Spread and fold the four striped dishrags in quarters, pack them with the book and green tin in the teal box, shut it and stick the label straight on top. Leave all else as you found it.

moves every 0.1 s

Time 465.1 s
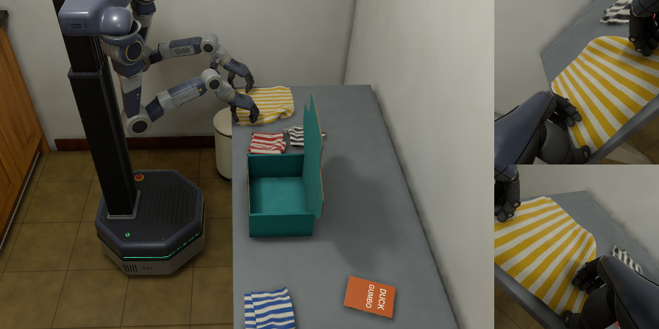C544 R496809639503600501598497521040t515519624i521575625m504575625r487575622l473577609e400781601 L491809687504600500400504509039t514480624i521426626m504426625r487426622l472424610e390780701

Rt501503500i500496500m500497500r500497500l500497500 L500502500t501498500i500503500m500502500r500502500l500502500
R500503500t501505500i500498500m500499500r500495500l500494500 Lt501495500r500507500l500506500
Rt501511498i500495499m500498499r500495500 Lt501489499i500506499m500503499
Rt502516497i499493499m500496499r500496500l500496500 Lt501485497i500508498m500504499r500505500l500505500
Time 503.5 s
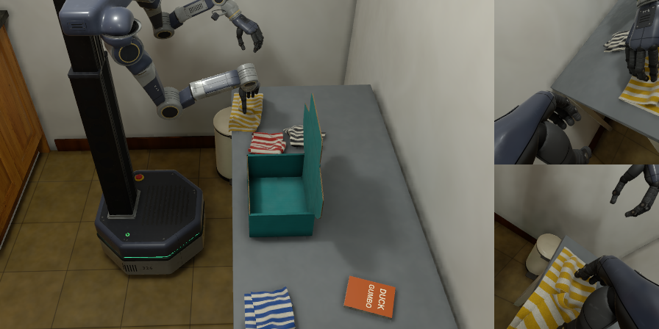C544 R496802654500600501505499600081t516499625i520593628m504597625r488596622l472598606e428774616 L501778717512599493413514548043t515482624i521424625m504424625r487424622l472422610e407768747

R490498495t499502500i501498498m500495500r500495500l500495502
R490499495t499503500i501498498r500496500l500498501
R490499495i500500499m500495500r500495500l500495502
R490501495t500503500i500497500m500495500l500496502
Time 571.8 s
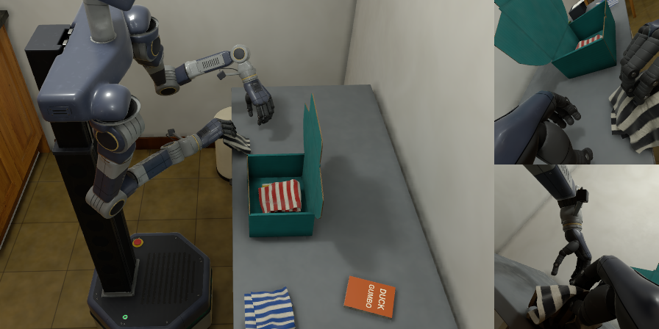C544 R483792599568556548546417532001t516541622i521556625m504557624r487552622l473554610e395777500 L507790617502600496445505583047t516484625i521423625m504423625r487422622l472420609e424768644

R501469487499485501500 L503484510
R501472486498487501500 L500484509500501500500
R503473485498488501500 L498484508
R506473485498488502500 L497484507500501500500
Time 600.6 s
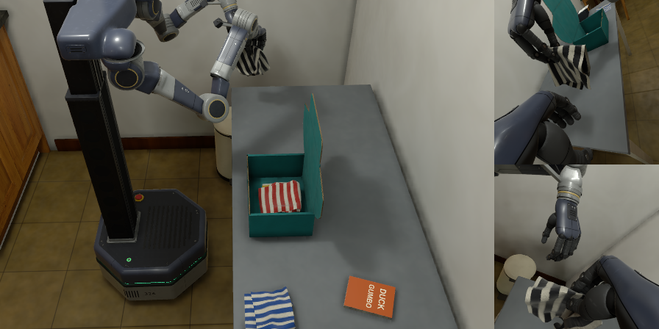C544 R502746663503599513522486597001t515537626i521553626m504552627r487547622l473548609e470750576 L488764700503600495446506584047t516484625i521423625m504423625r487422622l472420609e414758724

B497536501
B497531501
B498526500
B498521500
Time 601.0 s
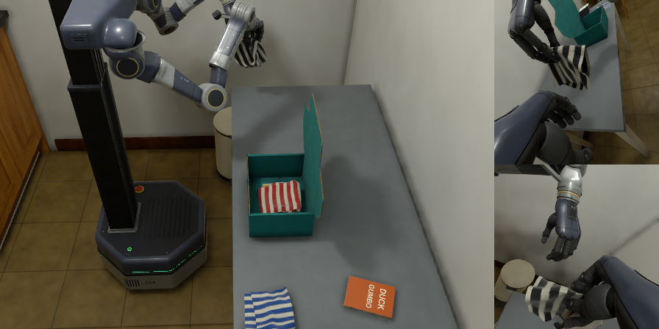C544 R500747676503599513522486597001t515537626i521553626m504552627r487547622l473548609e468750590 L486764713503600495446506584047t516484625i521423625m504423625r487422622l472420609e412758739

B499515500
B499508500
hold
hold
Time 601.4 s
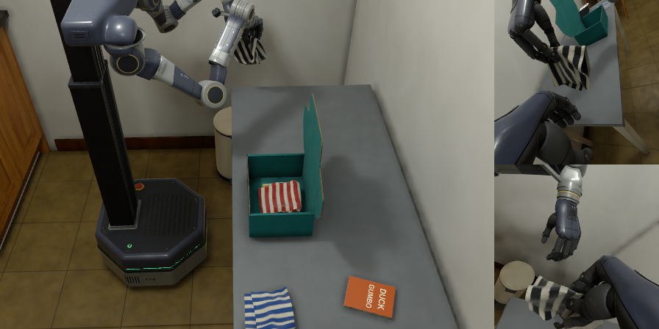C544 R499747679503599513522486597001t515537626i521553626m504552627r487547622l473548609e467750594 L486764716503600495446506584047t516484625i521423625m504423625r487422622l472420609e411758743

hold
hold
hold
hold
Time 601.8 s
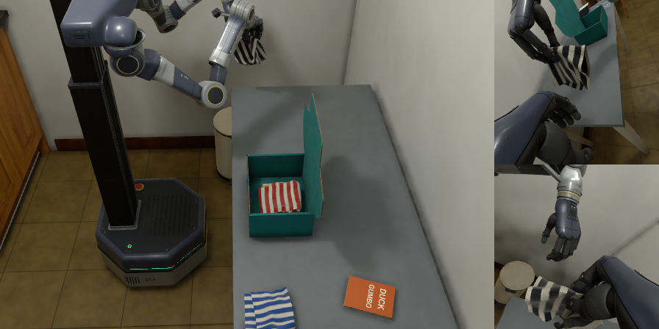C544 R500747679503599513522486597001t515537626i521553626m504552627r487547622l473548609e467750594 L486764716503600495446506584047t516484625i521423625m504423625r487422622l472420609e411758743

hold
R499499497
hold
L499499498
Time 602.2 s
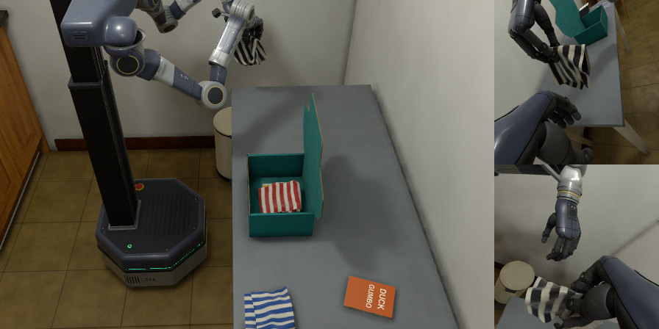C544 R500746678503599514522486597001t515537626i521553626m504552627r487547622l473548609e467750594 L486764716503600495446506584047t516484625i521423625m504423625r487422622l472420609e411758743

R500501499
R501503499500499500500
R502506498
R504509496499498500500
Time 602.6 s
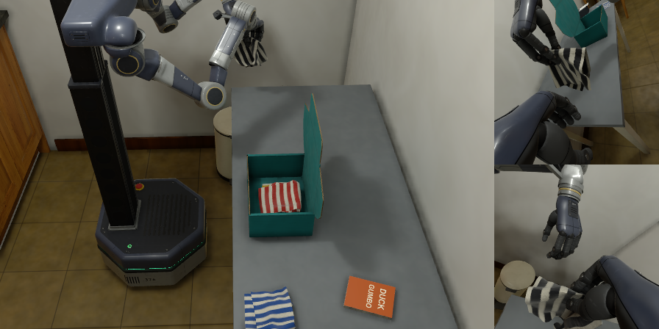C544 R501749678503599513521486597001t515537626i521553626m504552627r487547622l473548609e467750594 L486764716503600495446506584047t516484625i521423625m504423625r487422622l472420609e411758743

R505513496499497500500
R506515496499497500500
R507518495499497500500
R508521493499496500500
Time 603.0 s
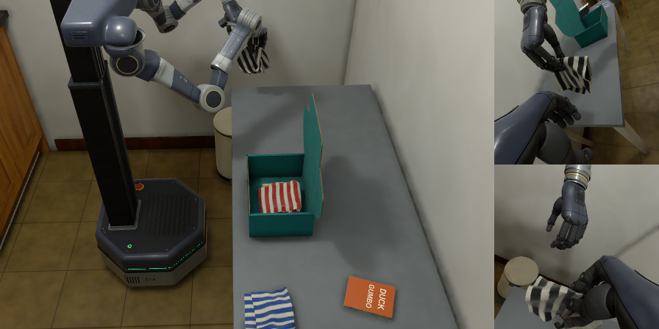C544 R504757676502599511516488598001t515537626i521553626m504552627r487547622l473548609e466752593 L486764716503600495446506584047t516484625i521423625m504423625r487422622l472420609e411758743

R509522492499496500500
R509522492500496500500
R508522492500496500500
R508522491499496500500
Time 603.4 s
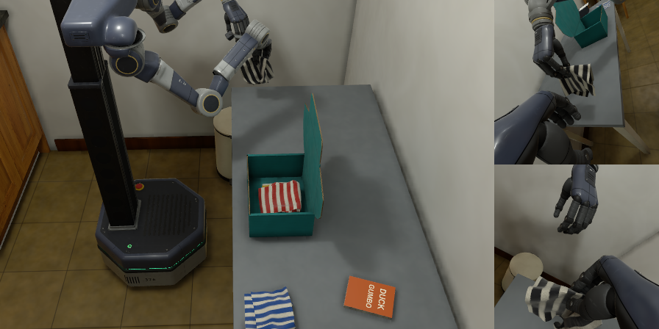C544 R508767673501599511510489599001t515537626i521553626m504552627r487547622l473548609e464755591 L486764716503600495446506584047t516484625i521423625m504423625r487422622l472420609e411758743

R508522491500496500500
R507523491500496499500
R507523490500496499500
R507522490500496500500
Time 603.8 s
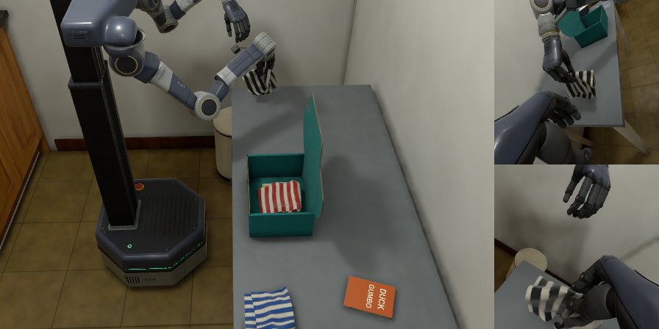C544 R512777669501599510503490599001t515537626i521553626m504552627r487547622l473548609e462757589 L486764716503600495446506584047t516484625i521423625m504423625r487422622l472420609e411758743

R507522490501496500500
R507523489501496500500
R506522488501497500500
R503521487
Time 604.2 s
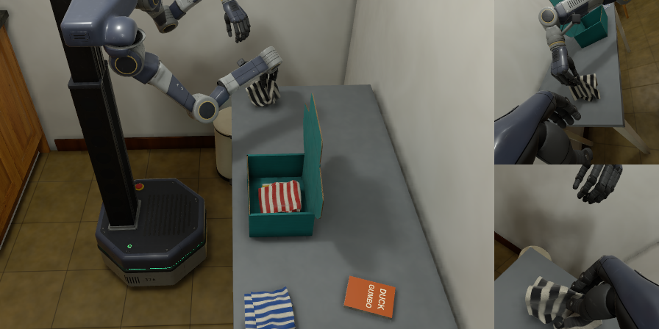C544 R515788665500599512498488599001t515537626i521553626m504552627r487547622l473548609e461759588 L486764716503600495446506584047t516484625i521423625m504423625r487422622l472420609e411758743

R501520485502499500500
R500519483503499500500
R499519480504500500500
R500518479504501500500
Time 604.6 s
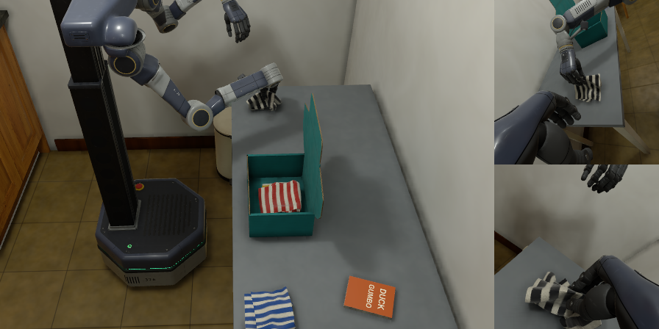C544 R515797657500599517498483599001t515537626i521553626m504552627r487547622l473548609e456763584 L486764716503600495446506584047t516484625i521423625m504423625r487422622l472420609e411758743

R500516478505500500500
R500515478506500500500
R499514478507500500500
R500512479508500500500
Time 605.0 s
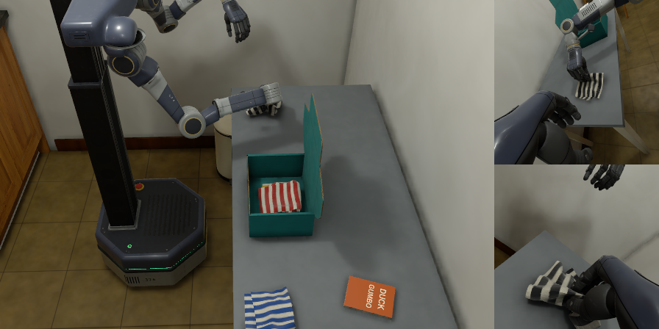C544 R515803648500596526498474596001t515537626i521553626m504552627r487547622l473548609e450767580 L486764716503600495446506584047t516484625i521423625m504423625r487422622l472420609e411758743

R500509481507500500500
R499507484506500500500
R499506487506500500500
R500504490505500500500
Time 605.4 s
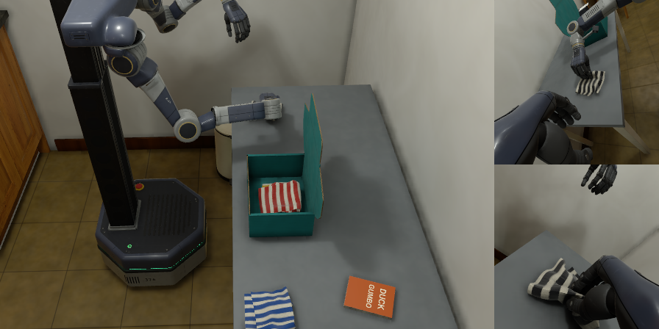C544 R516806642500593536498464593001t515537626i521553626m504552627r487547622l473548609e447769578 L486764716503600495446506584047t516484625i521423625m504423625r487422622l472420609e411758743

R500502493503500501500
R499501496
hold
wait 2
Rt501518494i499492497m500495497r500503500l499504500
